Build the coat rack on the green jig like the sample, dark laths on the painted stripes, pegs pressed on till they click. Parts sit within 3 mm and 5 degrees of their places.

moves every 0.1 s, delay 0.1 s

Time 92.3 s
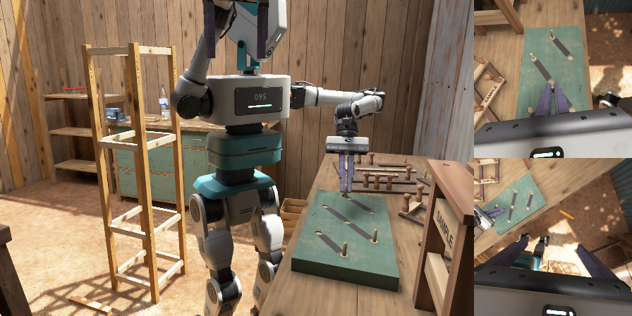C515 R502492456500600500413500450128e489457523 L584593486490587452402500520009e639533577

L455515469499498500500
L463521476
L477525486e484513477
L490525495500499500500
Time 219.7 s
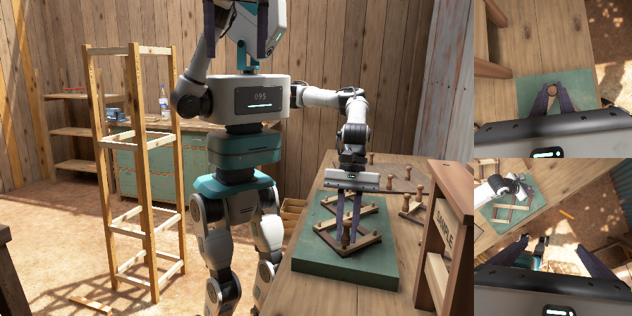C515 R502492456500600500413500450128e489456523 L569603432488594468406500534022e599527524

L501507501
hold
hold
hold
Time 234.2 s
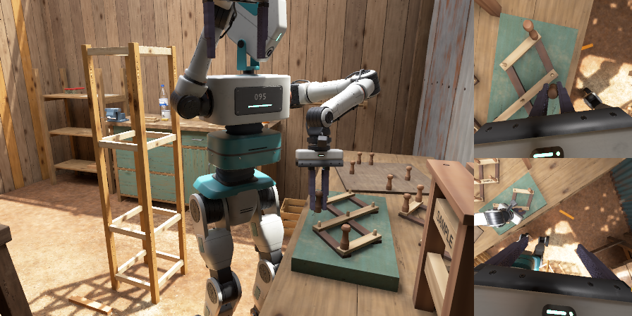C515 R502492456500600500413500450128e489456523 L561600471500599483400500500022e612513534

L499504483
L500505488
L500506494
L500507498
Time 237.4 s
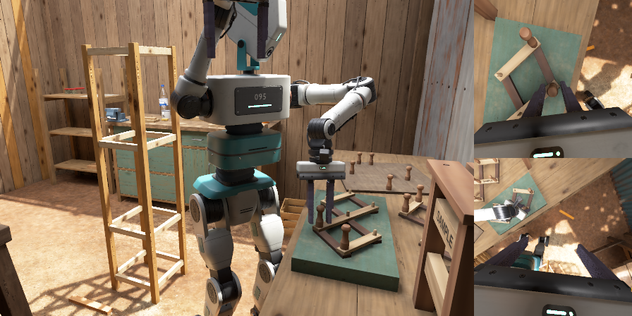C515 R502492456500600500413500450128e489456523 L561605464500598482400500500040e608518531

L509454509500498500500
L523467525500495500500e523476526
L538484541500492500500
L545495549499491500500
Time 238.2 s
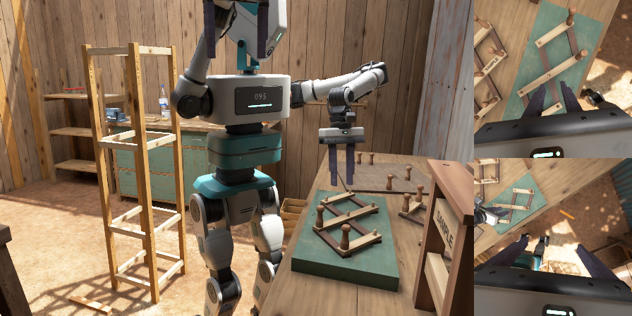C515 R502492456500600500413500450128e489456523 L585587490503598480401500483040e630506561

L546501551500491500500
L547501550500491499500
L547501550500490499500
L546501551500490499500
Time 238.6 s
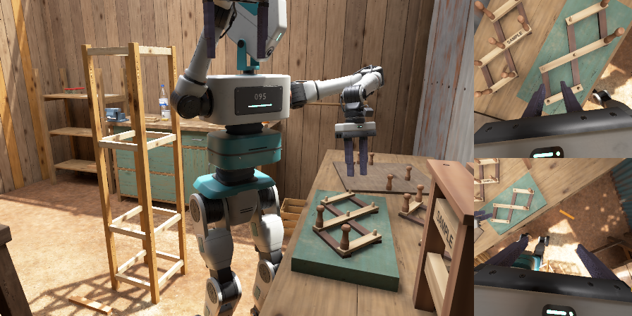C515 R502492456500600500413500450128e489456523 L603586510506598479404499471040e639511591

L546502551500491499500
L547502551500491499500
L547501551500490499500
L547503551500490499500
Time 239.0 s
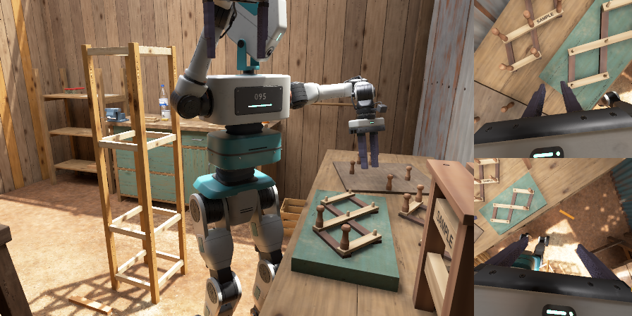C515 R502492456500600500413500450128e489456523 L625587534509597478410499456040e635524622

L547506551500490499500e470531544
L547510550500490499500e469530538
L545514548500491499500e471526529
L540521543501492498500e475518523
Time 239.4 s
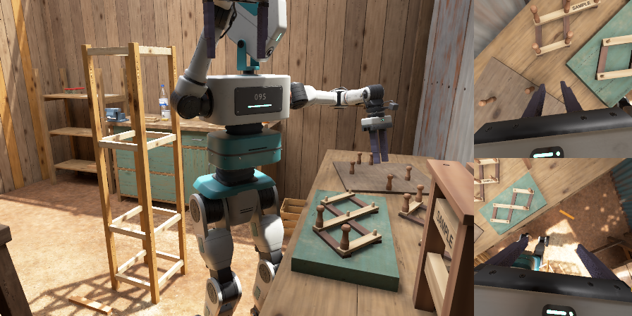C515 R502492456500600500413500450128e489456523 L644589556513597478417499444040e622537643

L532527535501494498500e480511517
L520529522501496499500e487506511
L510526511
L504516504500499499500
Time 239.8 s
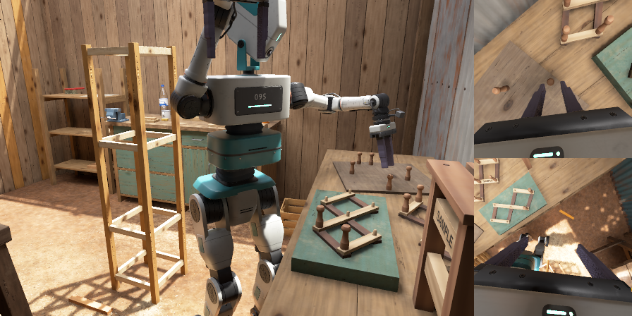C515 R502492456500600500413500450128e489456523 L658599571516597480423499437040e613543650

hold
hold
hold
L503514497
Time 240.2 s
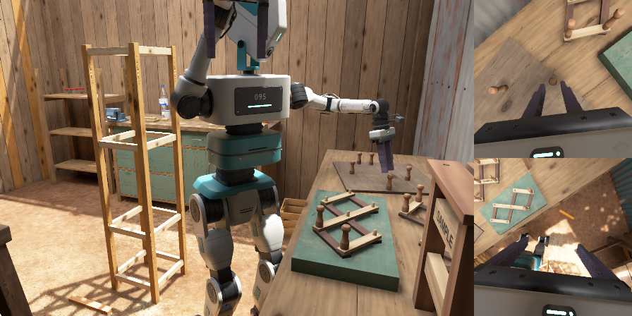C515 R502492456500600500413500450128e489456523 L658603572517597480423500436040e612543651

L505527493
L506532493e509497492
L505529494e509493493
L504522495
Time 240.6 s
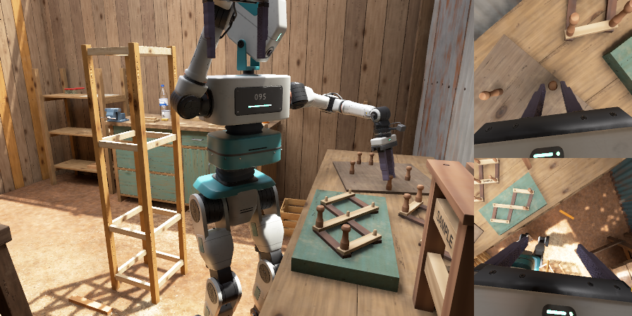C515 R502492456500600500413500450128e489456523 L660613569516597480423500436040e614542649

L502516497
L502508498
hold
hold
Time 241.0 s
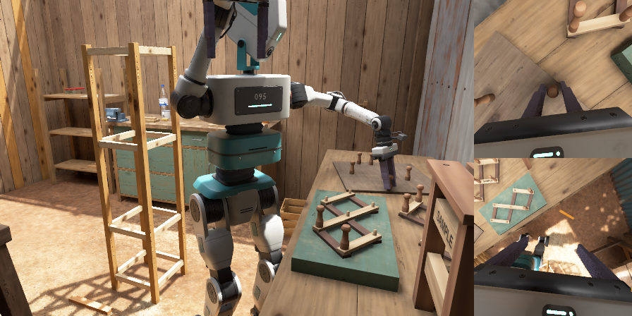C515 R502492456500600500413500450128e489456523 L661620568517597480423500436040e617539647

L500499500500500500460
hold
L500500500
hold
hold
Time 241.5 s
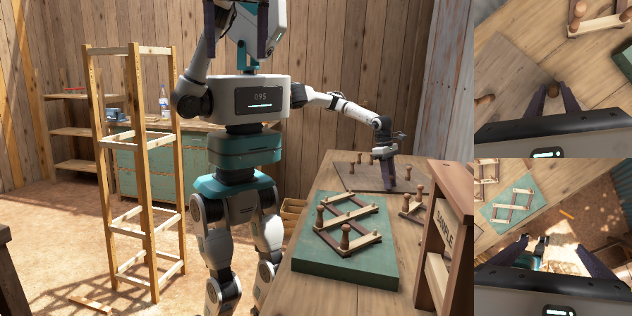C515 R502492456500600500413500450128e489456523 L662620568517597480423500436026e617539647

hold
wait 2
L499486499
L498472496
L492464487
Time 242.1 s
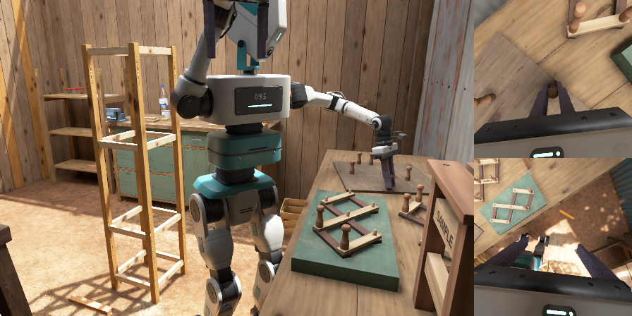C515 R502492456500600500413500450128e489456523 L662618568517597480423500436022e617539647

L485463476500501500500
L477467464500502500500
L471473455500502501500
L468481449500502501500
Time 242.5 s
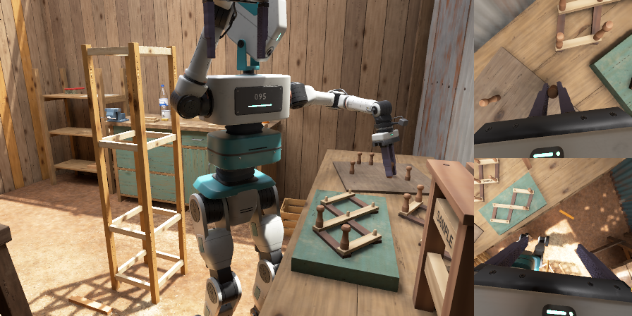C515 R502492456500600500413500450128e489456523 L655602558517596480422500437022e621536643

L467487447500503500500
L466491447500503500500
L466493447500503501500e522473444
L467496446499503501500e516471439
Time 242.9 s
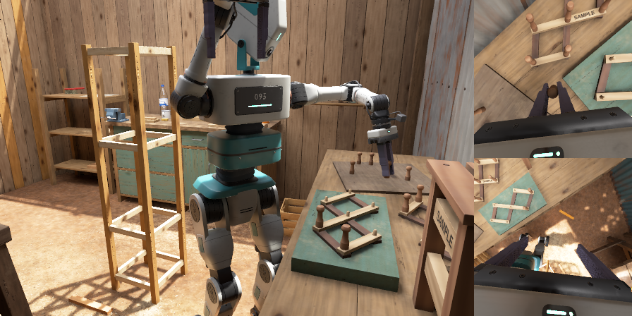C515 R502492456500600500413500450128e489456523 L641596535516597480420501440022e634526624

L467497446499502500500
L466498446499502500500
L465500446499503500500
L466500446499503500500
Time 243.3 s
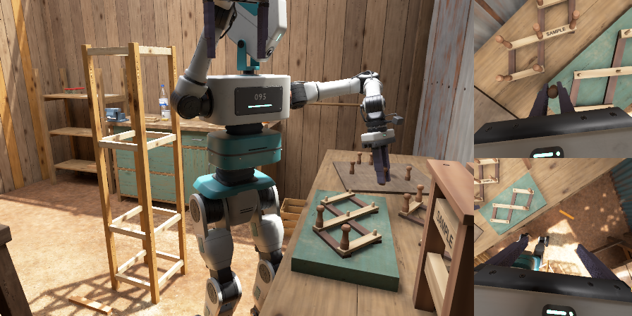C515 R502492456500600500413500450128e489457523 L627594512515597480418501442022e639514596

L467499446499503500500e487490438
L466499446499503500500e482492440
L466500446499503500500e478497443
L467500447499503500500e474500446
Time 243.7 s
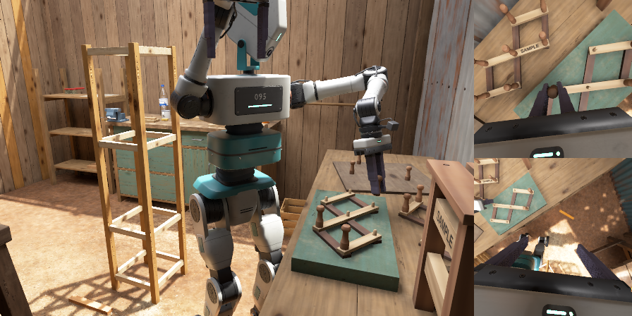C515 R502492456500600500413500450128e489456523 L612594488514597479416501446022e634510568

L468500448499503500500
L470500452
L475502459499502500500
L484509472
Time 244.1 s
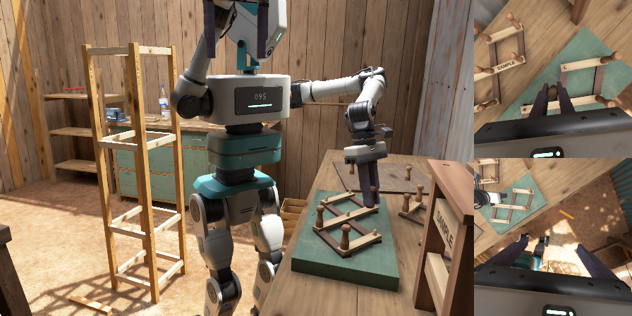C515 R502492456500600500413500450128e489456523 L598595466513597479414501449022e622511545

L491515484
L498511493
hold
hold
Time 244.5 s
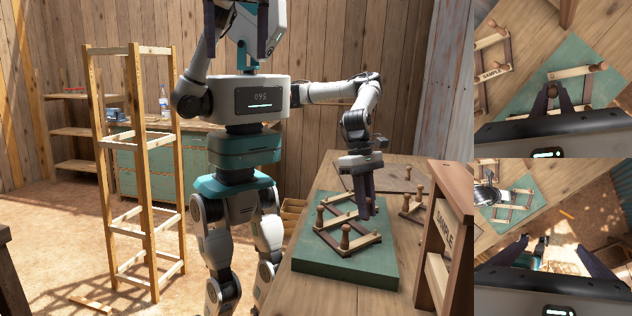C515 R502492456500600500413500450128e489456523 L593599457513597478414500450022e616515538

hold
hold
hold
L504500494
L507501488
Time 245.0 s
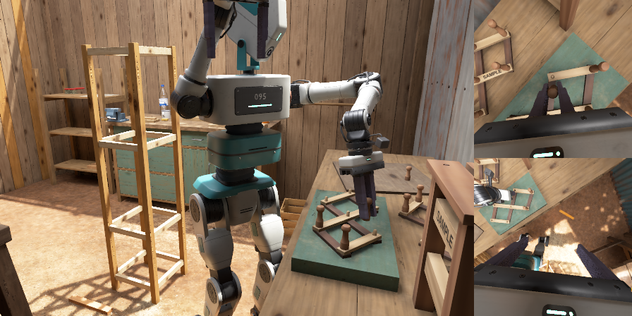C515 R502492456500600500413500450128e489456523 L593599457513597478414500450022e616515538

L508503485
L507505486
L505506490
L503506495
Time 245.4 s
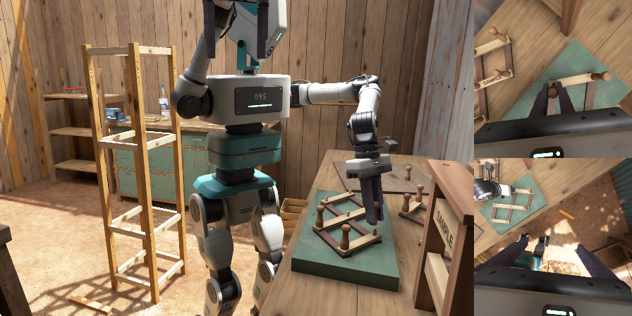C515 R502492456500600500413500450128e489456523 L596600451513597478414500450022e613518535

L501506498
L500507499
L500508500
L501508500
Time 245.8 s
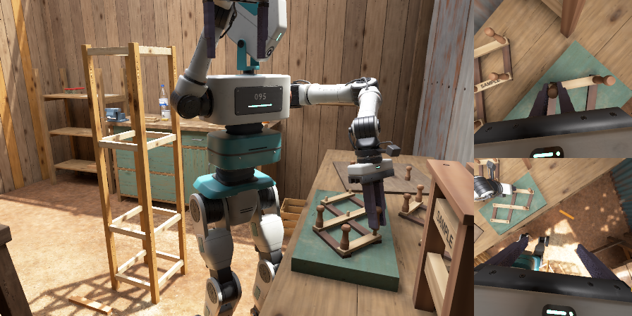C515 R502492456500600500413500450128e489456523 L597603450513597478414500450022e612520534

hold
L500502501
hold
hold
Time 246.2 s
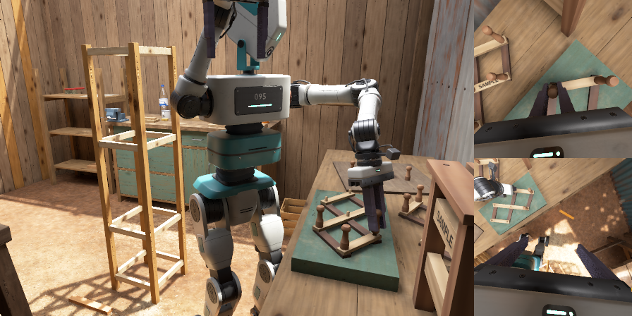C515 R502492456500600500413500450128e489456523 L597605450513596477414500450022e612520534

L500505500
L500509500
L500513501
L499514502
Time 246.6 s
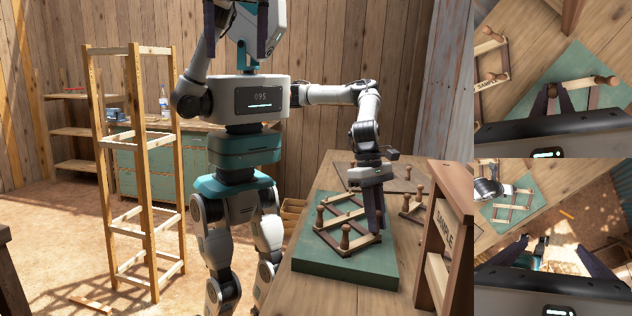C515 R502492456500600500413500450128e489456523 L597606450513596477414500450022e612521534

L499515503
L499517503
hold
hold
